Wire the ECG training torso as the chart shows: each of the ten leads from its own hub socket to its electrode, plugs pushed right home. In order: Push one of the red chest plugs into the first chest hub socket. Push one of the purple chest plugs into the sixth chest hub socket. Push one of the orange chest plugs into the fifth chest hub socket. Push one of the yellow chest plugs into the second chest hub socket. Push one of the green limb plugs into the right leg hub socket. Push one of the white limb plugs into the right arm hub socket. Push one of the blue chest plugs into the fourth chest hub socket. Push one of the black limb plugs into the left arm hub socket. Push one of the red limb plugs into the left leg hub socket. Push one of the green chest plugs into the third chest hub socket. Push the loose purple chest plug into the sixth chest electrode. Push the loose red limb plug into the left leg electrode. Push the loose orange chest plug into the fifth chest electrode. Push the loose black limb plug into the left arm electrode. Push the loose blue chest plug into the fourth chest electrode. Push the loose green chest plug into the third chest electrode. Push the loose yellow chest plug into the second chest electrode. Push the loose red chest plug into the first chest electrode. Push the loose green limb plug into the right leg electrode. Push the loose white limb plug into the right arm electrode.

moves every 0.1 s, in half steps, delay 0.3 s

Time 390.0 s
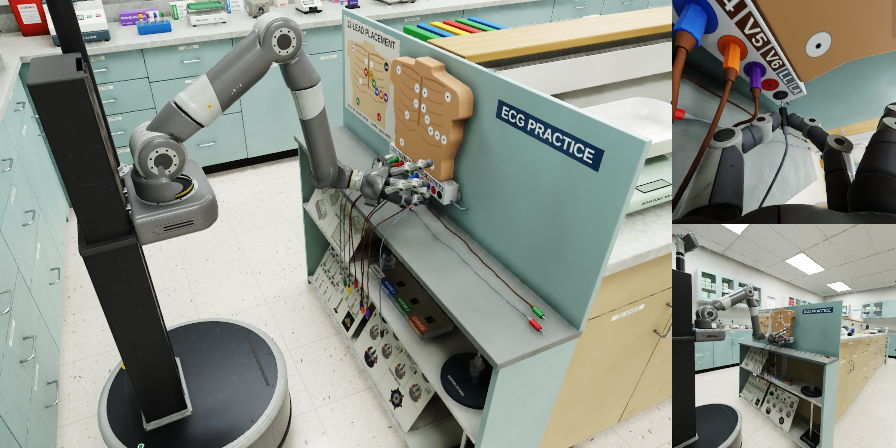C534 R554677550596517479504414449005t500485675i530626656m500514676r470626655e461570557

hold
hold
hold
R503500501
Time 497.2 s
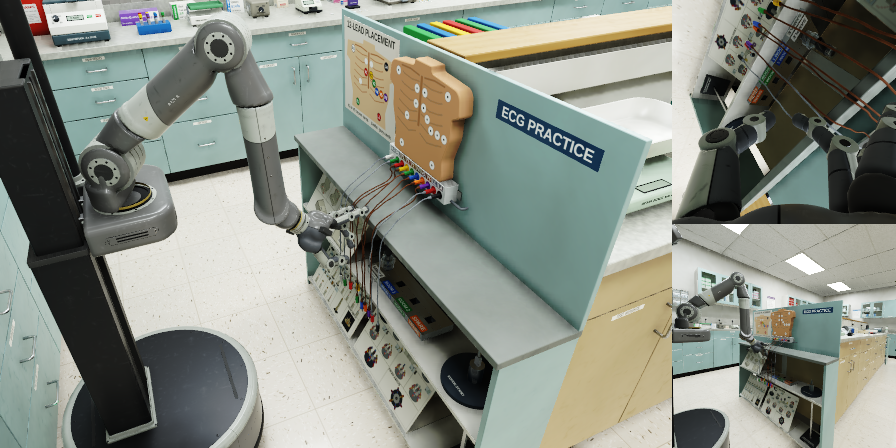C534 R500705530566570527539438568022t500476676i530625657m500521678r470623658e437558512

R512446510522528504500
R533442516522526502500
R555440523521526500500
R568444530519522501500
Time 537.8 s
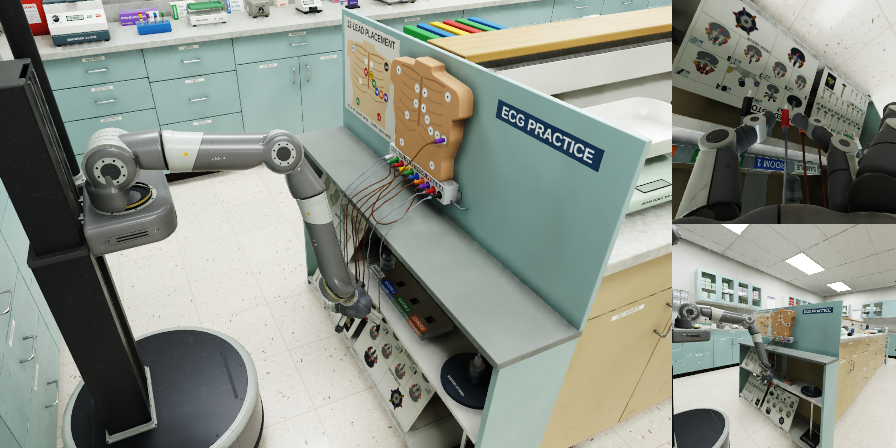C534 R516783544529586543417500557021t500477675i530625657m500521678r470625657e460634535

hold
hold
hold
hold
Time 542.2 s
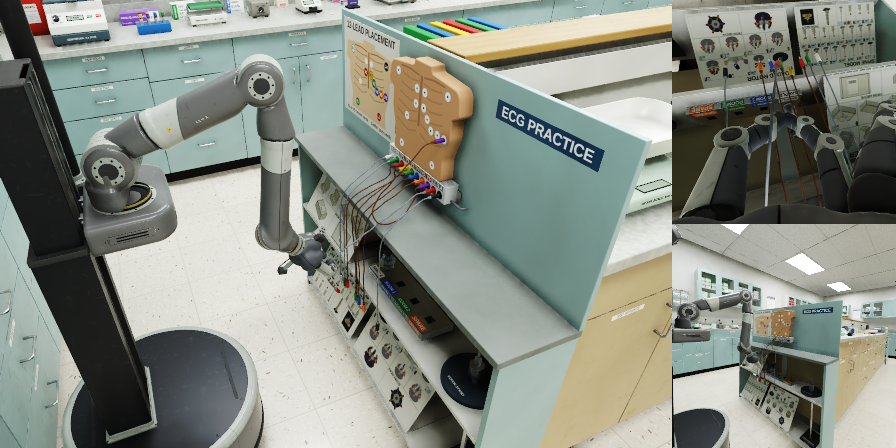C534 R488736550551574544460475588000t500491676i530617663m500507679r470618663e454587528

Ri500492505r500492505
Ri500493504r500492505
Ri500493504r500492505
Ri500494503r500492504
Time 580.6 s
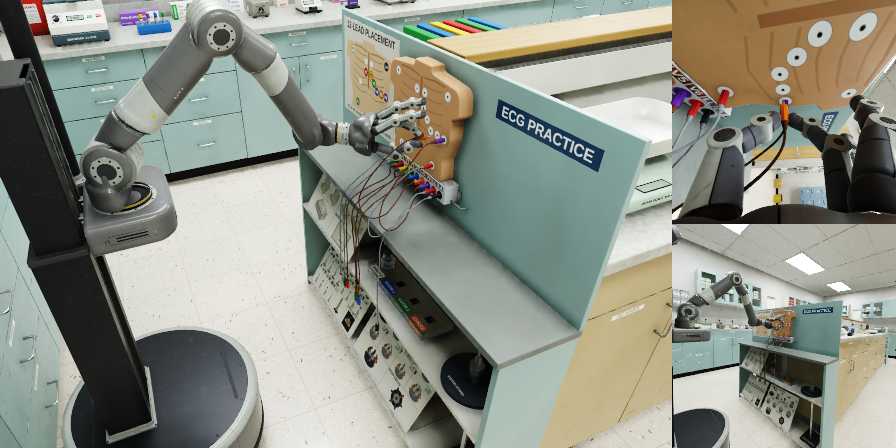C534 R548636558599504488502402482005t500485675i530595676m500514677r470595676e434557524

Rt500514494i500495502m500477489r500494502
Rt500512495i500498501m500480491r500497501
Ri500501500r500501500
Ri500504499r500504499
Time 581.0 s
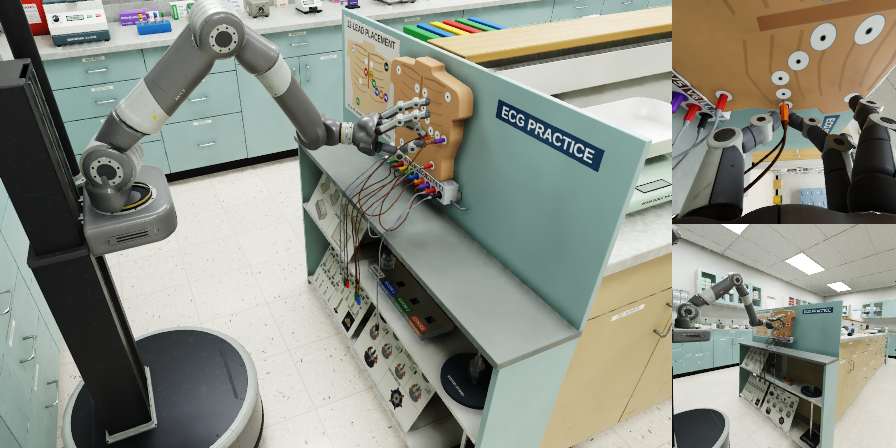C534 R549637558599504488502402482005t500485675i530592677m500514677r470592677e434557524

Ri500515492r500515492
Ri500517491r500517491
Ri500517490r500517490
Ri500516489r500516489
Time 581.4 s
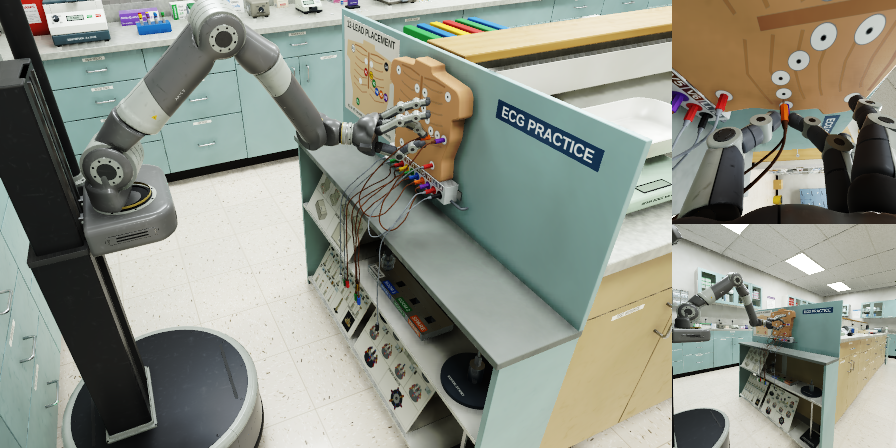C534 R549637558599504488502402482006t500485675i530597675m500514678r470596676e434557524

Ri500515489r500515489
Ri500511491
Ri500508493r500507494
Rr500505496
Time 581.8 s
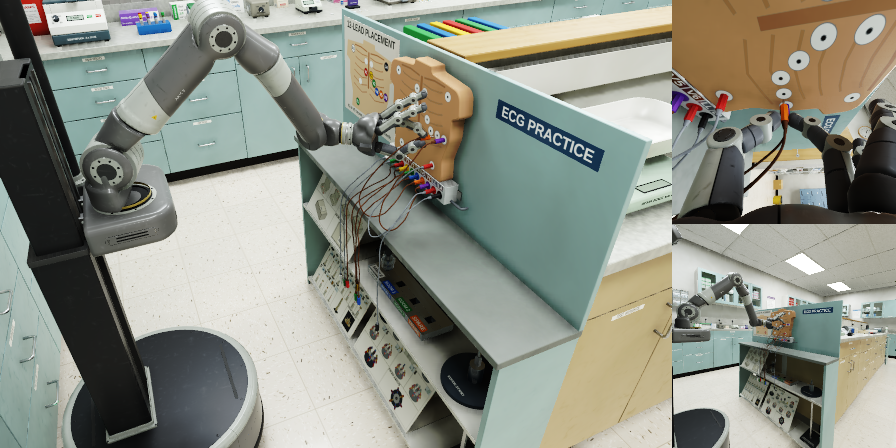C534 R549637558599504488502402482006t500485675i530618662m500514678r470618662e434557524

hold
hold
R503500501
R505500502502500499500
R508500503501498497500
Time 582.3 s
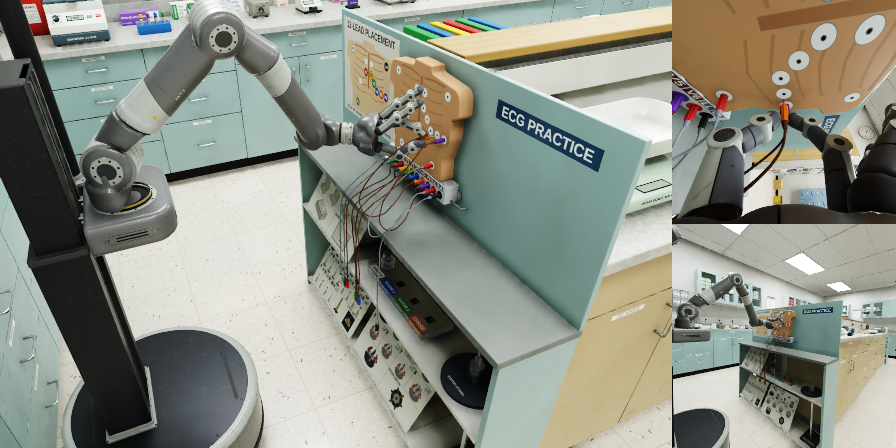C534 R549637558599504488502402482006t500485675i530626655m500514678r470627655e434557524

R511500503
R511500503
R510500506
R510498506
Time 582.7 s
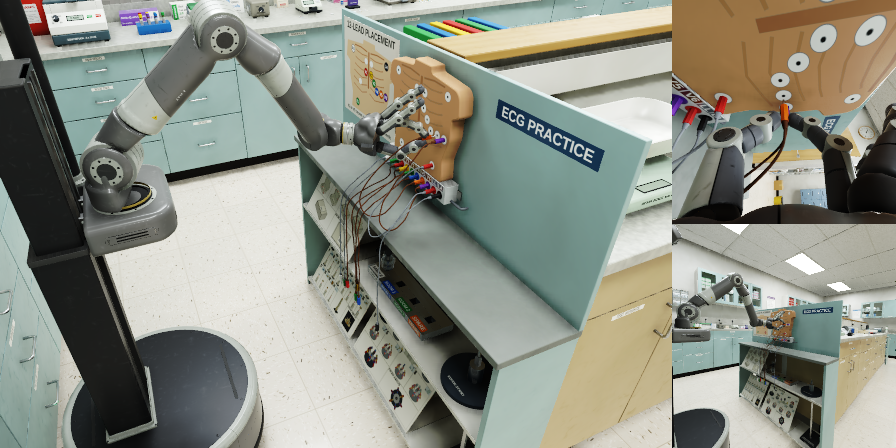C534 R550637558599503489501402481006t500485675i530626655m500514678r470627655e435558524

R508500503
R505500502
hold
hold
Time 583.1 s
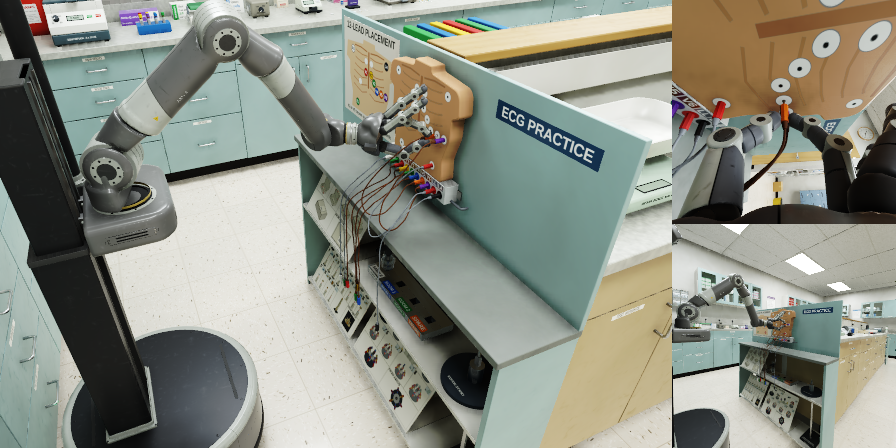C534 R552637559599503489501402481006t500485675i530626655m500514678r470627655e436559525

hold
R505500502
R511500503
R514500506
R514500506
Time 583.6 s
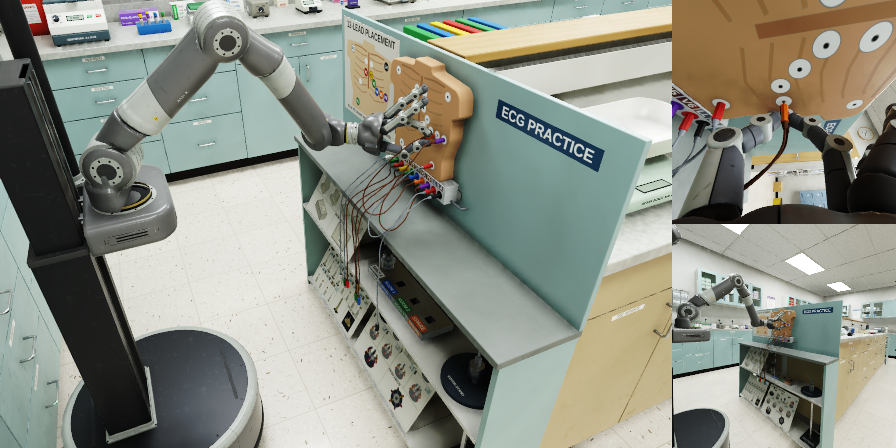C534 R552637559599503489501402481006t500485675i530626655m500514678r470627655e436559525

R515500508
R518500509
R518500509
hold
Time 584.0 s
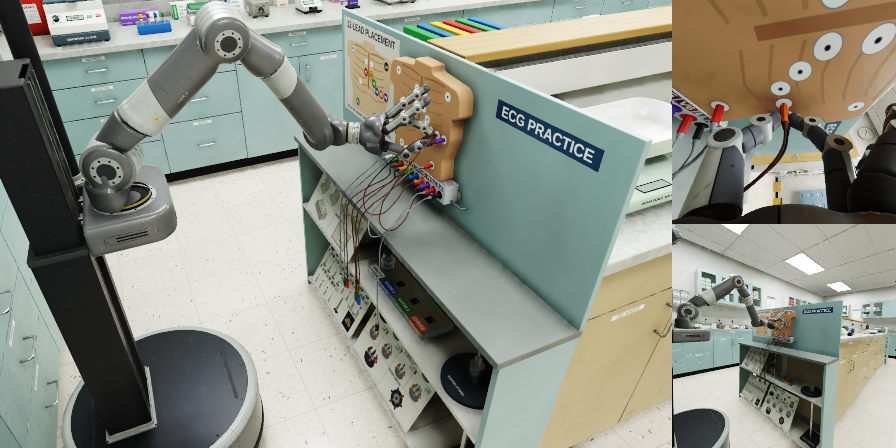C534 R554637560599503489501402481006t500485675i530626655m500514677r470627655e437560525

hold
hold
hold
R508498507t500506498m500489496
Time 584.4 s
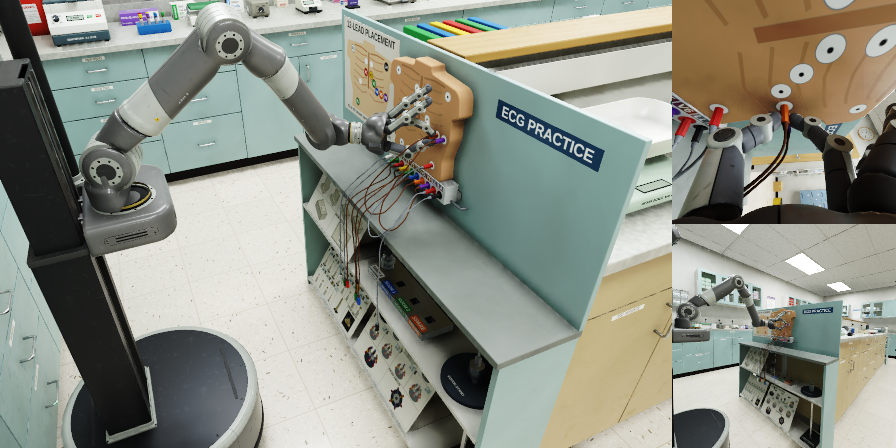C534 R555637560599503489501402482006t500486675i530626655m500515677r470627655e437561525

R505498506t500501500m500499500
R505498504t500499500m500501500
R499498503t500497500m500502500
R479498502t500496500m500503500
R455498505t500494500m500504500
R428502509496498500500t500494500i500499501r500499501e478478500
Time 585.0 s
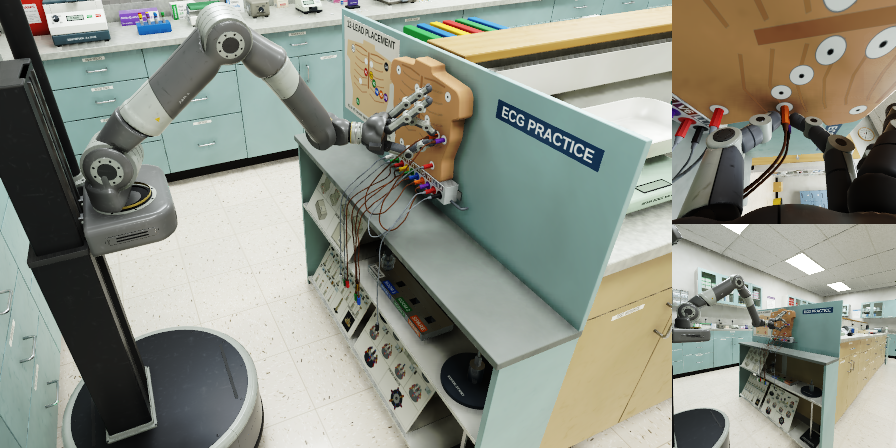C534 R555637561599503489501402482010t500483675i530626655m500517678r470627655e437560525

R406506511491498500500e472474503
R396512512489498501500r500498501
R394518517485496501500t500499501i500499501r500499501
R397530515479494502500
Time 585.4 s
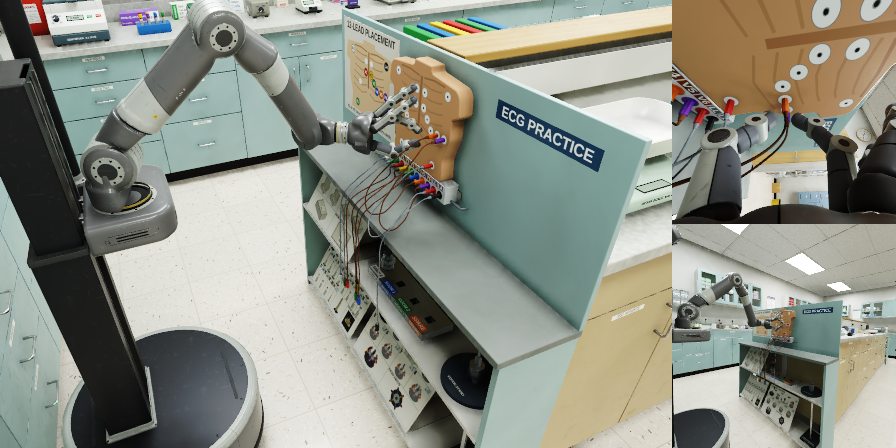C534 R540637562600503491502401485020t500478675i530626656m500521678r470626656e432555526

R405540512473492505500
R424548506469490510500
R443556503467488511500e507510510
R457562500465488511500e517516507
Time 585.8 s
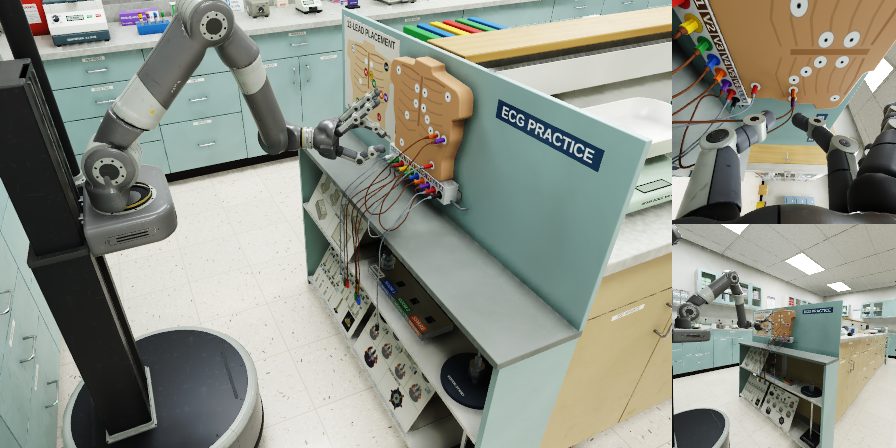C534 R517643566600504496504400500021t500476676i530625657m500521678r470625656e427552530

R464562501466488513500
R464560501468488512500
R466560500468488512500
R468560499466488513500
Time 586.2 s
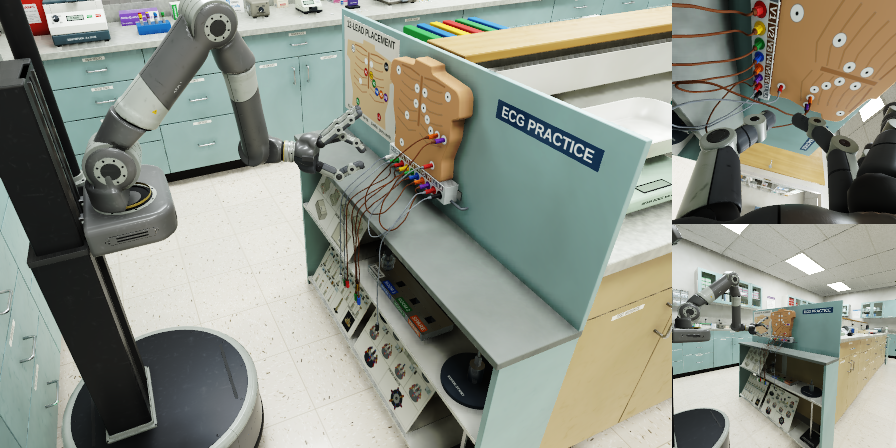C534 R507657566599513503512404526021t500476676i530625657m500521678r470625657e429554533

R468560499466488513500
R466560500466488513500
R467558502468486512500e515520512
R468558499468486512500e515522512
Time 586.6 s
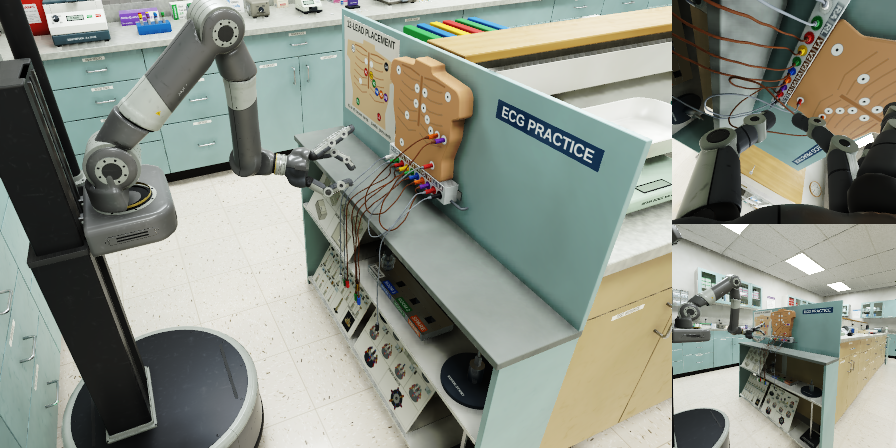C534 R499670566597523507516416551021t500476676i530625657m500521678r470625657e432558537

R471560497468486512500e515524515
R474562498468484512500e516526514
R479560495470480511500
R487558489474476511500
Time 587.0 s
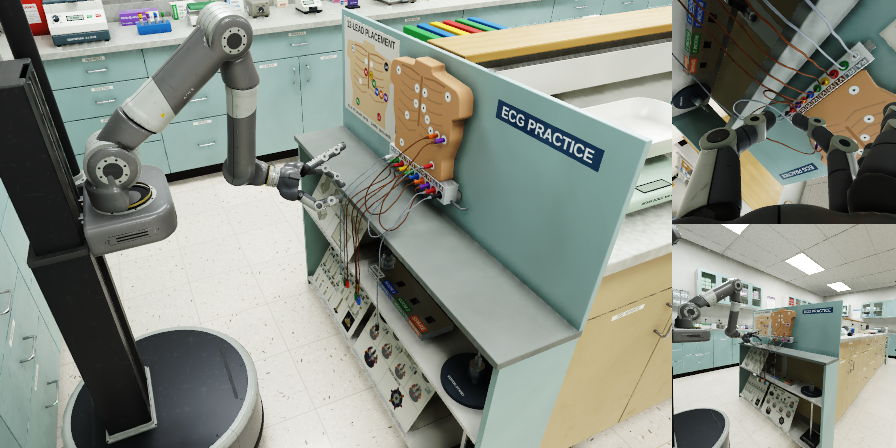C534 R492684566594534510516433573021t500476676i530625657m500521678r470625657e435564540

R497554486478474509500
R502552483480470508500
R505552484481468510500
R507550483481470510500
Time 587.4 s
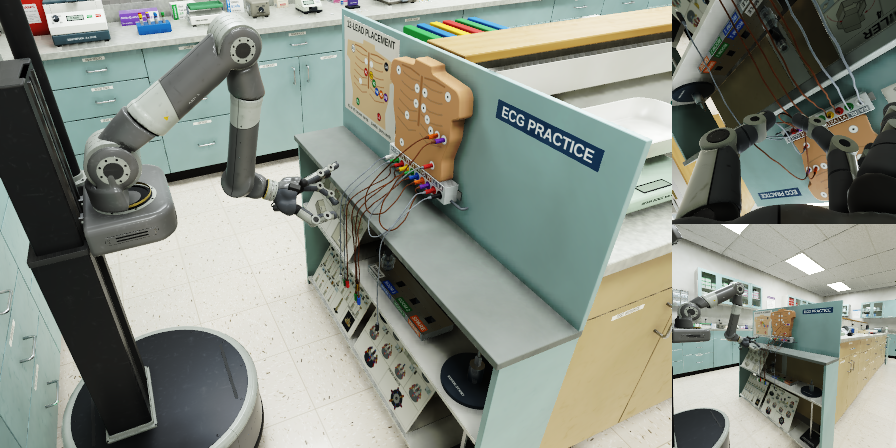C534 R489697564588543518506451587021t500476676i530625657m500521678r470625657e440570541

R507548483481470510500
R507546483482468509500
R507546483482468509500
R505548484481468510500
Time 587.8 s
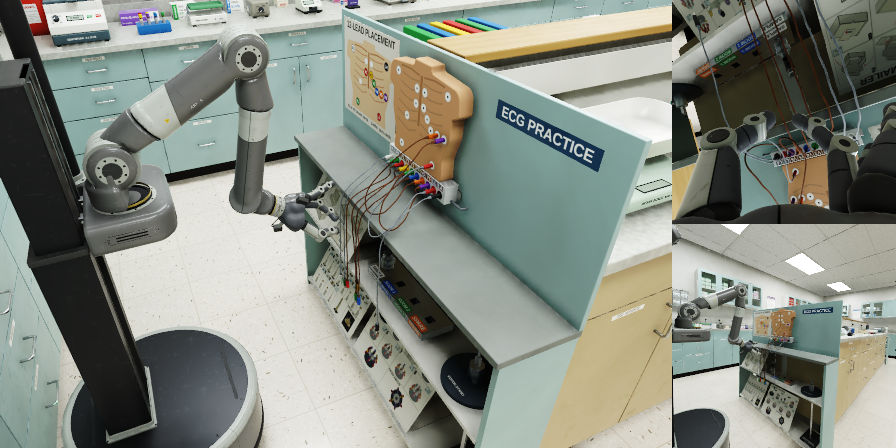C534 R490709561579553530487466593021t500476676i530625657m500521678r470625657e444574538

R508546485481470510500
R508546485481470510500
R508548485481468510500
R508548485481468510500
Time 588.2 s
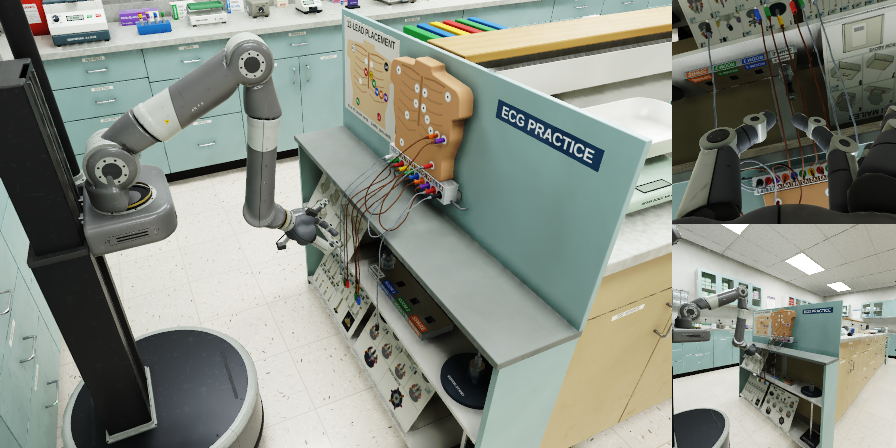C534 R491720558567562540466478591021t500476676i530625657m500521678r470625657e447578537

R508548485481470510500
R509550486482470509500
R509554486481470508500
R513564486479470507500
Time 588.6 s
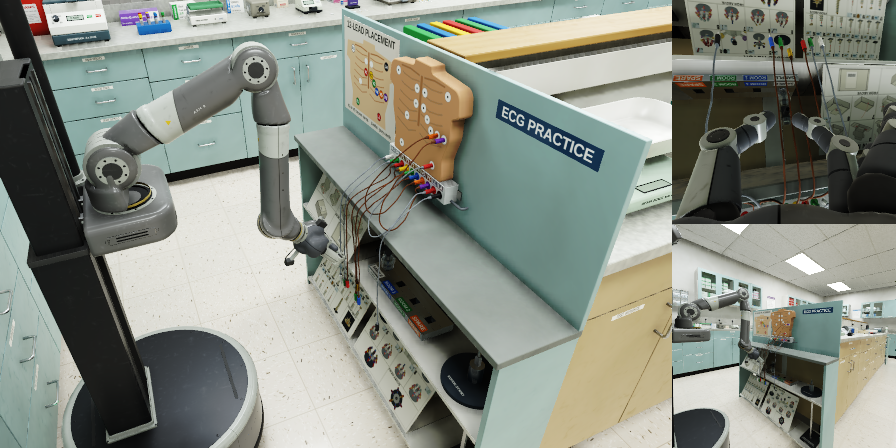C534 R493731555552573544446488583021t500476676i530625657m500521678r470625657e449583538

R518576491480468506500
R524586494482470505500
R526588493485476501500
R521574498488482499500
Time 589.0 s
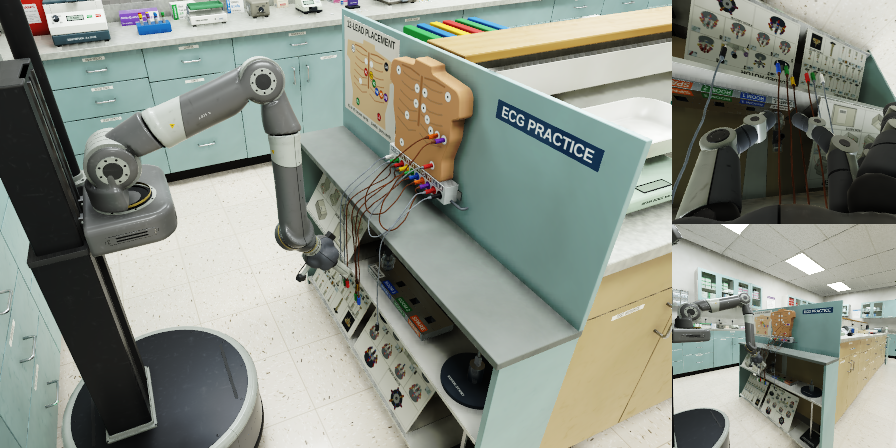C534 R495746552537582544427496568021t500476676i530625657m500521678r470625657e453594541

R515552499493488499500
R509524500496494500500
R502506499
hold
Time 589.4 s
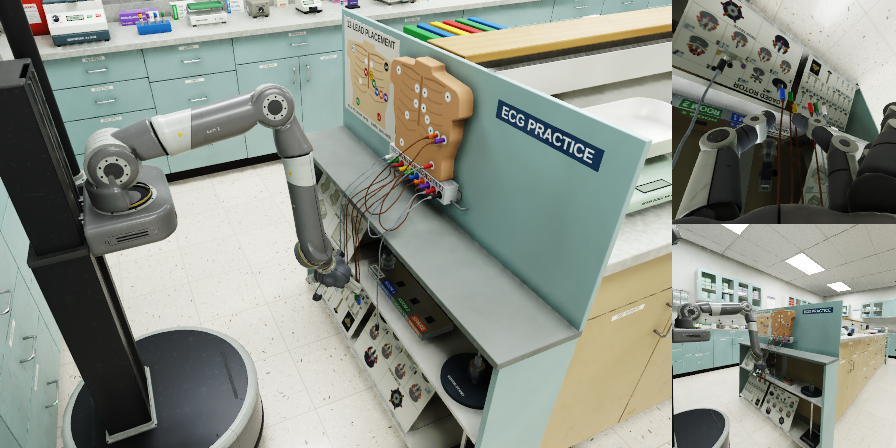C534 R500762551530585542417501556021t500476676i530625657m500521678r470625657e456609543

hold
hold
R507508487
R516520471
R528532449
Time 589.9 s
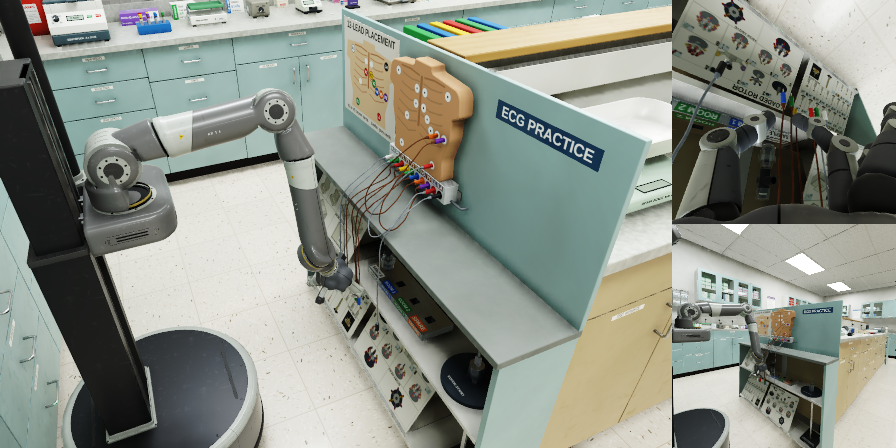C534 R500763551530586541417502556021t500476676i530625657m500521678r470625657e456610544

R535540437
R539546428501500502500
R541548427
R540544434498502501500
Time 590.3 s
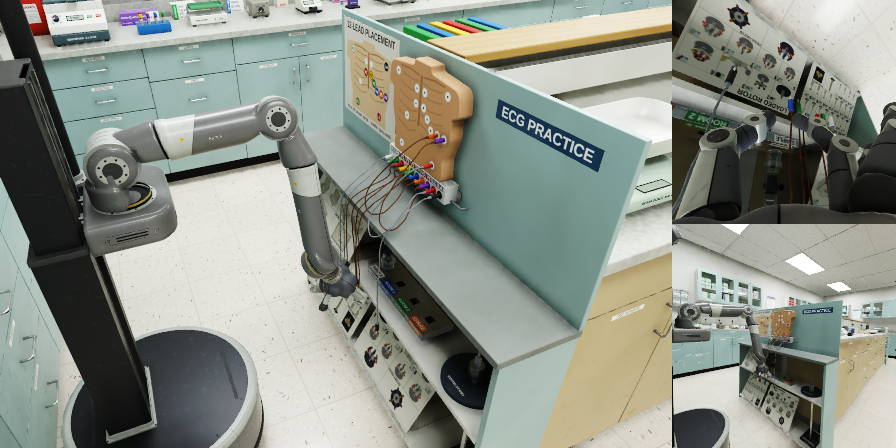C534 R505768543530586541417502556021t500476676i530625657m500521678r470625657e459618536

R535536450498502501500
R532526479
R530516505
R527508522
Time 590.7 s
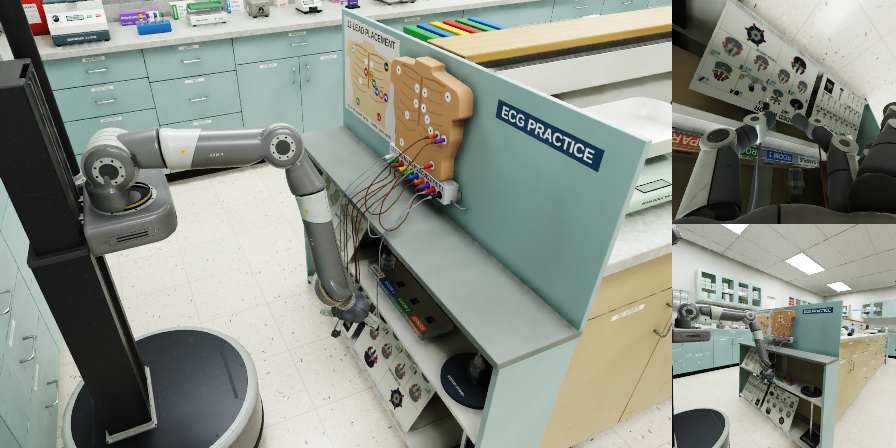C534 R514778528529587541417501556021t500476676i530625657m500521678r470625657e462630526

R523506526
R520506526
R517504523
R509502513
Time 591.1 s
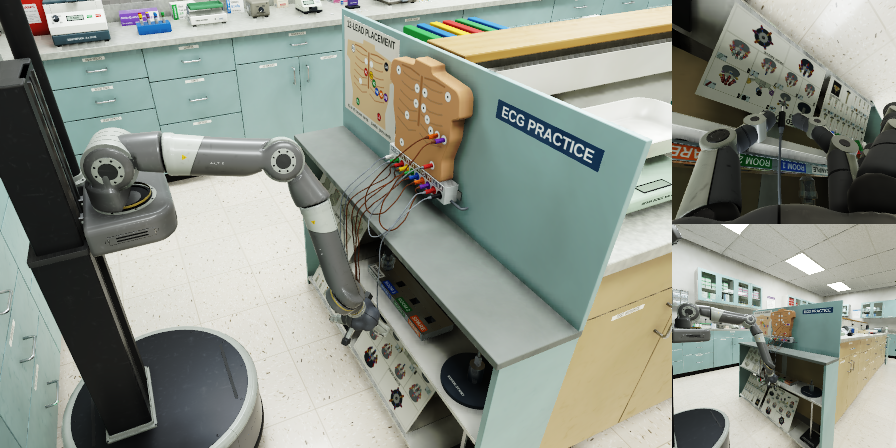C534 R520782530528587541417500556021t500476676i530625657m500521678r470625657e461635526

hold
hold
hold
hold
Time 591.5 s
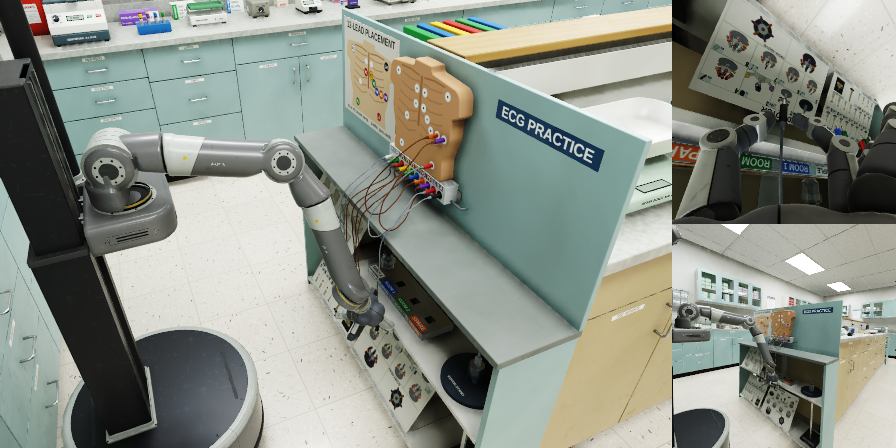C534 R523783533529587541417501556021t500476676i530625657m500521678r470625657e461636528

R503502501502504499500t500506500m500495500
R503502501504508498500
R500502500502508499500t500506500m500495500
Rt500506500m500495500
Rt500506500m500495500
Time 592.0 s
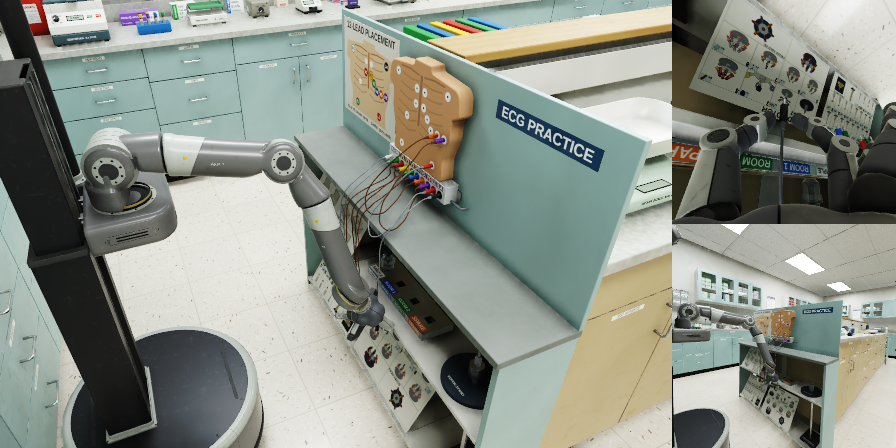C534 R523783533530586541419501558017t500479676i530625657m500519678r470625657e461636527

Rt500505498i500499501m500492497r500499501
Rt500515493i500495504m500476488r500496503
Rt500524487i500493506m500462478r500493506
Rt500527485i500492506m500459475r500493506
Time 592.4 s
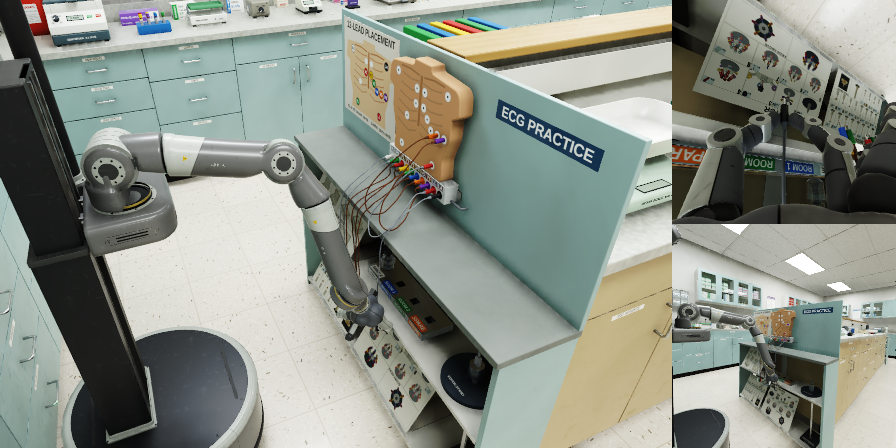C534 R523783533531586540420501560009t500484677i530625657m500516679r470625657e461636527

Rt500527485i500492506m500458474r500492506
Ri500492506r500492506
Rt500526486i500492505r500492506
Ri500492505r500492505
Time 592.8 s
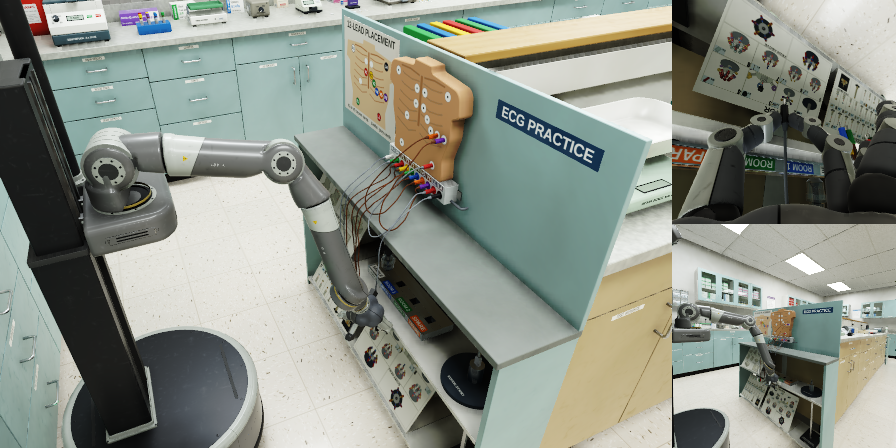C534 R523783533531586541420501560005t500486675i530617663m500514678r470618663e461636527

Ri500492505r500492505
R499498498i500492505r500495503
R488492486i500492504r500494503
R476482472i500491504
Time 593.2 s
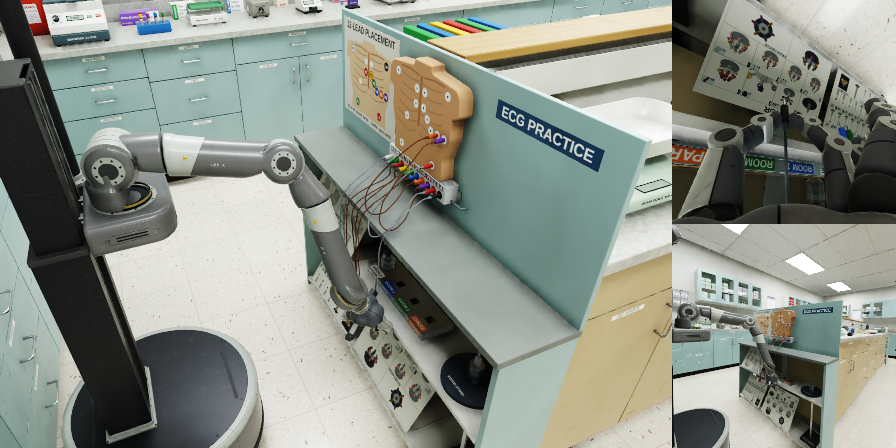C534 R523783533531586541420501560005t500486675i530607669m500514678r470607670e461636527

R458460468505506502500
R446440474510516502500r500496502
R440426493514524501500
R440418511520528503500i500499501r500496502
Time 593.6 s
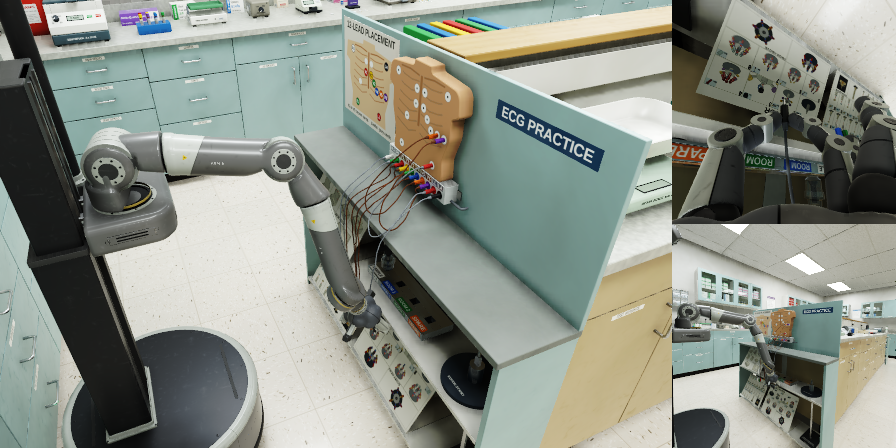C534 R519780529532586541421500561005t500486675i530597675m500514678r470601674e462630525

R441416522522530504500
R445418524520530503500
R448420525520530503500e485424485
R455420526522532502500e483428484
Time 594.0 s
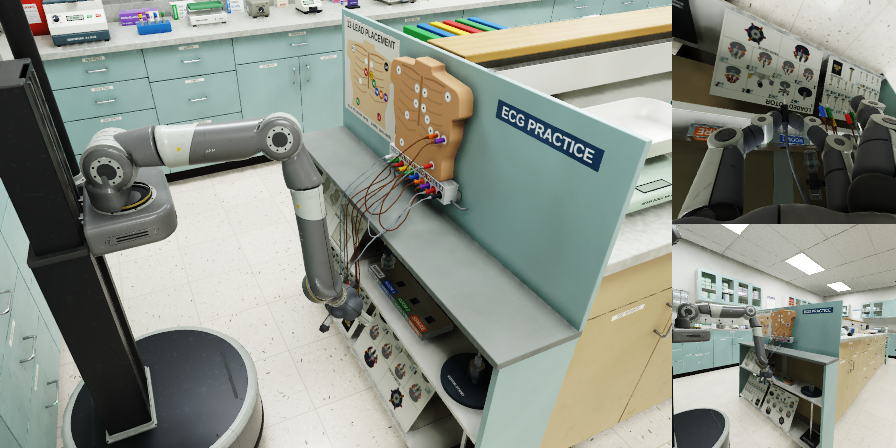C534 R506763529539581544434491575005t500486675i530595676m500514678r470597676e462610520

R468422526522532502500
R481424528522530502500
R492428527522530502500
R499430528522530502500
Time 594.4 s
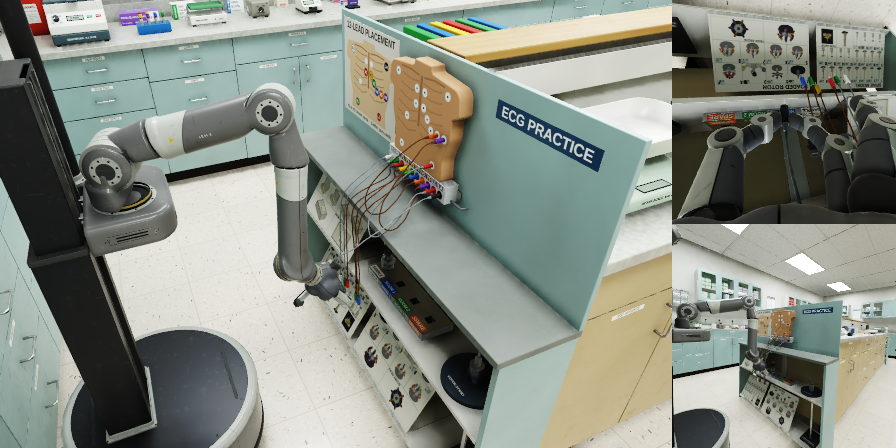C534 R496745534548575545455478586005t500486675i530594676m500514678r470596676e458594517

R503430528521532500500
R507432526519532501500
R508432528519530501500
R508432528521530500500
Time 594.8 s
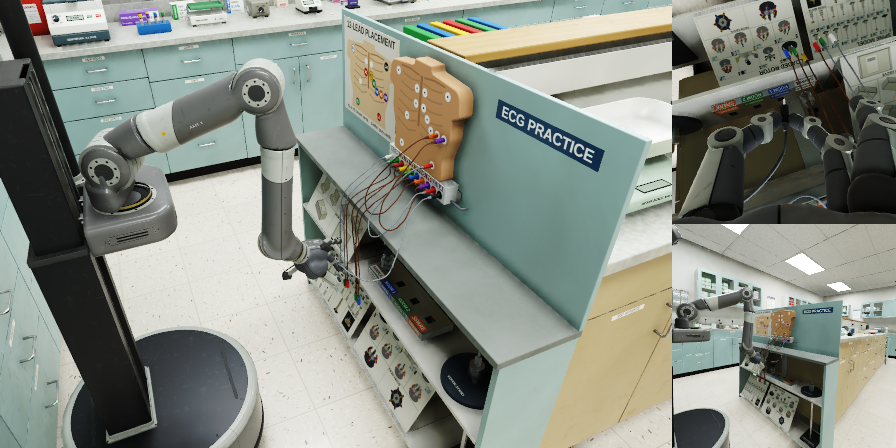C534 R494729540558569543477463590005t500486675i530594676m500514678r470596676e452581514

R508432528521532500500
R506432529518532500500
R506434529518530500500
R505434527521530500500
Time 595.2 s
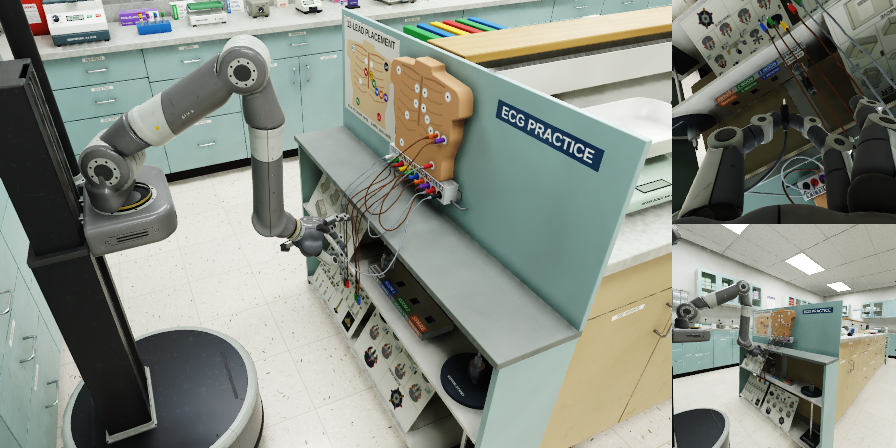C534 R496714546567564538499450587005t500486675i530594676m500514678r470596676e445569514

R507430526521532500500
R508428528518532500500
R511426526520530499500
R510422519520530496500
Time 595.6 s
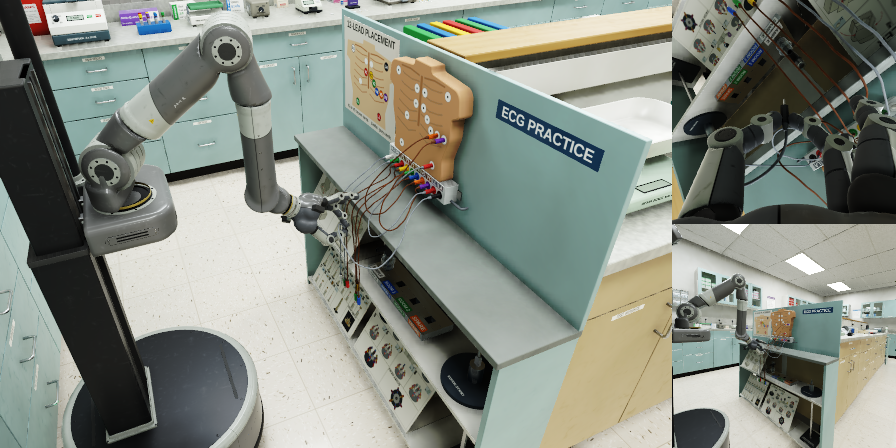C534 R498698551575560529520438576005t500486675i530594676m500514678r470596676e436558518

R513414511522526491500
R517408507525524487500
R521408500526522484500
R519408497525520483500
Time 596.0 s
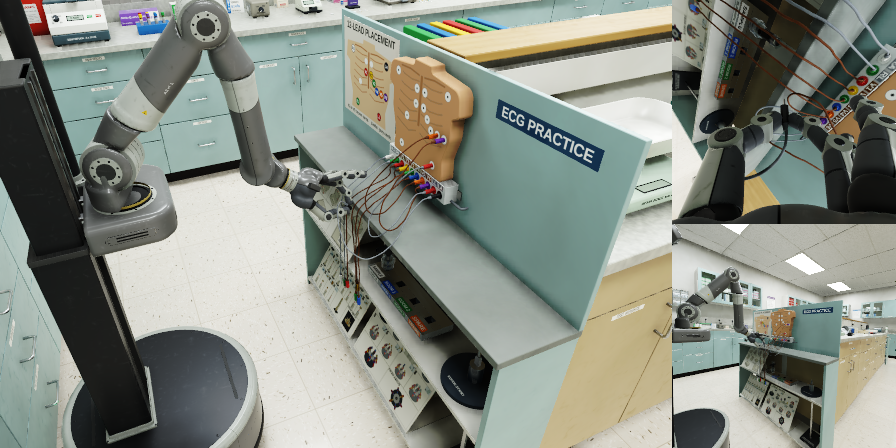C534 R500681556582554520535426558005t500486675i530594676m500514678r470596676e424548521

R518406495526520480500
R520406494526520480500e460478492
R521408493524520481500
R521408493524520481500
